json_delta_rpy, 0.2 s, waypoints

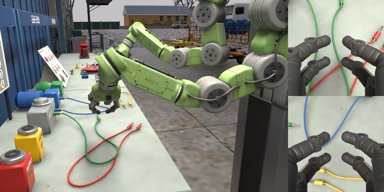R 495 -480 199, 62 16 -77, 25 -97 0, 16, tips 18 -16 147, 18 16 146, -18 16 147, -18 -16 147. L 564 -37 140, 11 -69 -72, -99 -10 -5, 16, tips 18 16 146, 18 -16 147, -18 -16 147, -18 17 147. Base. Camera 601 823 427, -21 -94 -28, -98 22 -1

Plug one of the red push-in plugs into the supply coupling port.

{"right": {"position": {"x": -0.2, "y": 0.1, "z": 0.2}, "thumb": {"thumb_x": 0.0, "thumb_y": -0.1, "thumb_z": 0.0}, "index": {"index_x": 0.0, "index_y": 0.1, "index_z": 0.0}, "middle": {"middle_x": 0.0, "middle_y": 0.5, "middle_z": 0.3}, "ring": {"ring_x": 0.0, "ring_y": 0.1, "ring_z": 0.0}}, "left": {"position": {"x": -15.8, "y": -0.8, "z": 1.0}, "rotation": {"roll": 1.5, "pitch": 0.7, "yaw": -13.0}, "index": {"index_x": 0.0, "index_y": 0.1, "index_z": -0.4}, "middle": {"middle_x": 0.0, "middle_y": 0.2, "middle_z": 0.6}, "ring": {"ring_x": 0.0, "ring_y": 0.3, "ring_z": 0.3}}}
